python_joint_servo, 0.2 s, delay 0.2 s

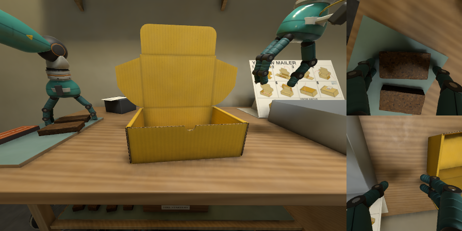R joints 97 81 -59 103 99 -89 -45, 517 -278 171, 14 10 -98, -2 99 10, 67, tips 0 -43 145, 12 42 147, -12 42 147. L joints 107 68 -101 69 -78 67 -45, 622 389 26, 12 8 -99, 39 -92 -2, 123, tips 0 71 146, 12 -69 147, -12 -69 147. Torso joints 430. Base. Head 0 17. Camera 196 0 170, 96 0 -30, 0 -100 0
right.servo_j([1.698, 1.418, -1.036, 1.791, 1.734, -1.557, -0.781])
right.gripper.move(0.067)
right.move_thumb(0.000, -0.043, 0.145)
right.move_index(0.012, 0.042, 0.147)
right.move_middle(-0.012, 0.042, 0.147)
left.servo_j([1.869, 1.193, -1.764, 1.207, -1.361, 1.166, -0.787])
left.gripper.move(0.123)
left.move_thumb(0.000, 0.071, 0.146)
left.move_index(0.012, -0.069, 0.147)
left.move_middle(-0.012, -0.069, 0.147)
torso.move(0.430)
base.move(0.000, 0.000, 0.000)
head.move(-0.002, 0.300)

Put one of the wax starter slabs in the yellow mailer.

right.gripper.move(0.068)
right.move_thumb(0.000, -0.043, 0.146)
left.servo_j([1.869, 1.192, -1.764, 1.206, -1.361, 1.167, -0.787])
left.gripper.move(0.092)
left.move_thumb(0.000, 0.056, 0.146)
left.move_index(0.012, -0.051, 0.147)
left.move_middle(-0.012, -0.051, 0.147)
